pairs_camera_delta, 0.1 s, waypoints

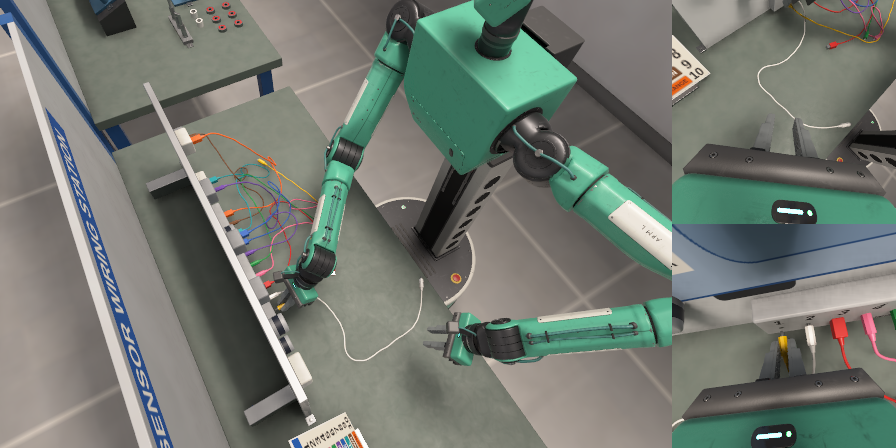R -150 231 1191, -51 64 57, -51 -76 40, 12. L 238 283 1032, -57 19 80, 37 -81 45, 27. Base. Camera 1216, 3 -48 -88

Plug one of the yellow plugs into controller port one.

R: position x=-9 y=+4 z=-4 rotation rx=-0.1 ry=+0.0 rz=+0.0 grip=-12 | L: position x=+0 y=+0 z=+0 | base forward=+0 left=+0 turn_left=+0.0
